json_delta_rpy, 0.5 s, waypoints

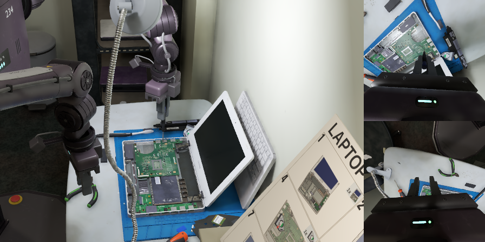R 366 -161 150, 0 0 -100, -64 77 0, 26. L 469 177 137, 1 0 -100, 32 95 0, 11. Base. Camera 718 -893 916, -14 79 -59, 98 21 4

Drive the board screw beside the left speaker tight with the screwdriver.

{"right": {"position": {"x": -0.4, "y": 0.2, "z": -0.4}}, "left": {"position": {"x": -39.7, "y": -3.4, "z": 2.4}, "rotation": {"roll": -0.2, "pitch": 0.3, "yaw": 63.4}, "grip": 0.00}, "base": {"forward": 0.1, "left": -0.2, "turn_left": 0.0}}
